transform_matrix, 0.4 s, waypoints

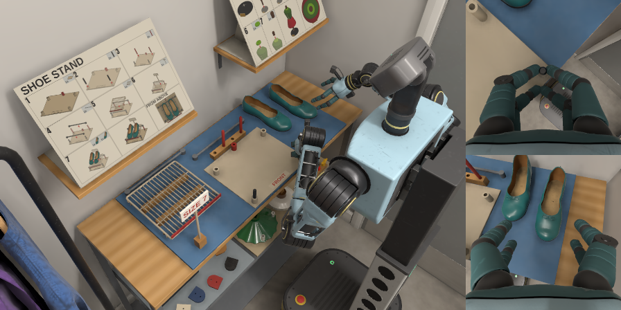R 452 -321 143, 68 18 -71, 26 -97 0, 93, tips 19 -55 131, 19 54 131, -19 54 131, -19 -54 131. L 358 -82 78, 34 -35 -87, -74 -67 -2, 6, tips 18 11 131, 19 -12 131, -19 -11 129, -19 2 128. Base. Camera -184 836 1253, 46 -47 -75, -73 -68 -2
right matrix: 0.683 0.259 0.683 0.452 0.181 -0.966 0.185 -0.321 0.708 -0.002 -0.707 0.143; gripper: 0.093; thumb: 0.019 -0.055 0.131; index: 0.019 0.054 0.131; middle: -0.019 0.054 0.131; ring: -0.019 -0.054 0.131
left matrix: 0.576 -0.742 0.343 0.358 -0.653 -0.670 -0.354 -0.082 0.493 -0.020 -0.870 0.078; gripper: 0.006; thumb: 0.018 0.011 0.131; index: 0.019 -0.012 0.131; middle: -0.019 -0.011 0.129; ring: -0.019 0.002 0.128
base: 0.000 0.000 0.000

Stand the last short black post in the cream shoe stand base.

right matrix: 0.683 0.259 0.683 0.452 0.181 -0.966 0.185 -0.321 0.708 -0.002 -0.706 0.143; thumb: 0.019 -0.055 0.132; index: 0.019 0.055 0.131; middle: -0.019 0.055 0.131; ring: -0.019 -0.055 0.131
left matrix: 0.576 -0.742 0.343 0.358 -0.653 -0.670 -0.354 -0.080 0.492 -0.021 -0.870 0.071; gripper: 0.000; thumb: 0.018 0.001 0.127; index: 0.019 0.003 0.125; middle: -0.019 -0.004 0.126; ring: -0.019 -0.003 0.125
